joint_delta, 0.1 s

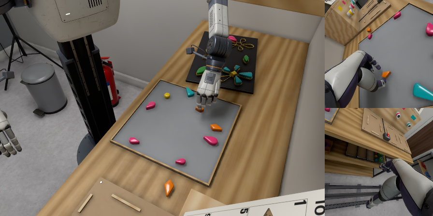R joints 81 125 -147 141 -15 -27 75, 190 -370 85, 0 0 -100, 100 0 0, 96, tips 15 -12 123, 21 106 124, 4 106 125, -13 107 122, -28 104 102. L joints 37 69 -70 108 82 -33 -30, 434 262 50, 0 0 -100, -53 85 0, 18, tips 15 -24 124, 15 -70 125, 7 -44 75, -10 -40 66, -21 -39 60. Torso joints 783. Base. Camera 876 -247 724, -56 40 -73, 60 80 -2

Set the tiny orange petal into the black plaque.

L497498499503481507523501t500501500i500500500m500500500r500500500l501500499 B500500500
